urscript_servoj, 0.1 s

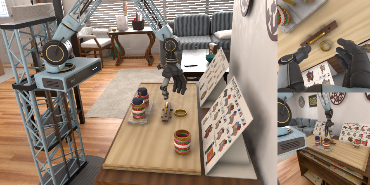R joints -28 38 -10 111 12 32 -59, 638 207 139, 0 0 -100, 38 93 0, 82, tips 0 -54 176, 30 51 178, 0 52 178, -30 51 178. Torso joints 574. Base. Camera 1045 -1046 723, -41 82 -40, 91 41 -7
servoj([-0.4869, 0.6550, -0.1819, 1.9432, 0.2136, 0.5618, -1.0226])
rq_move(118)
set_thumb([0.000, -0.054, 0.176])
set_index([0.030, 0.051, 0.178])
set_middle([0.000, 0.052, 0.178])
set_ring([-0.030, 0.051, 0.178])
set_torso([0.574])
set_base([0.000, 0.000, 0.0000])

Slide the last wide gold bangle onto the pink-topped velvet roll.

servoj([-0.4209, 0.7424, -0.1260, 1.8639, 0.1723, 0.5360, -1.1525])
